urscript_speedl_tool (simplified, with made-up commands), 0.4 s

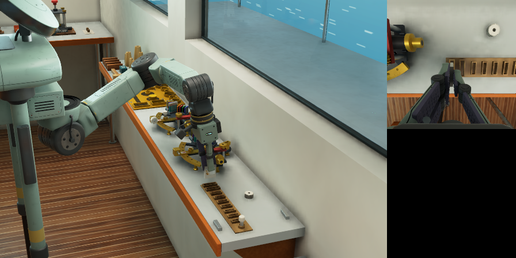R 53 701 1412, 16 99 5, 32 0 -95, 5. Base. Camera 776, 0 38 92, 100 -1 0

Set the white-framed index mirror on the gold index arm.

speedl(in_tool([0.098, -0.119, -0.116, 0.04, 0.00, -0.26]), a=5)
rq_move(255)
set_base([0.000, 0.000, 0.000])
